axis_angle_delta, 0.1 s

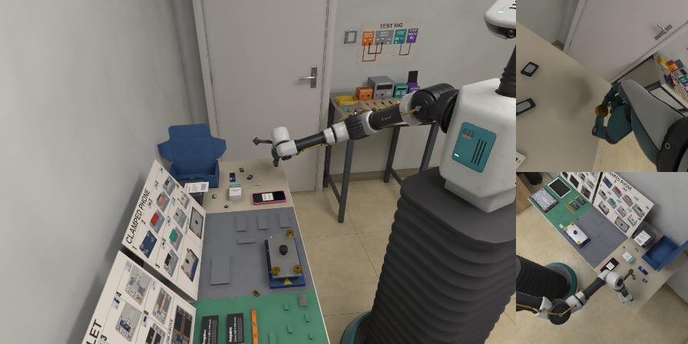R 253 -742 44, 0 -1 -100, -42 -91 1, 11, tips 18 28 107, 17 65 108, 6 44 64, -10 41 58, -21 41 52. Base. Camera 829 426 839, -32 -78 -54, -91 41 -4

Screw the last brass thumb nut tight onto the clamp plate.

position: 2.2 4.2 0.9; rotation: 0.02 0.01 1.00 12.9; gripper: 0.0; thumb: 0.0 0.4 -0.2; index: 0.1 -0.7 -0.3; middle: 0.0 0.1 -0.2; ring: -0.1 0.1 -0.1; little: 0.0 0.0 0.0
base: 0.0 0.0 0.0
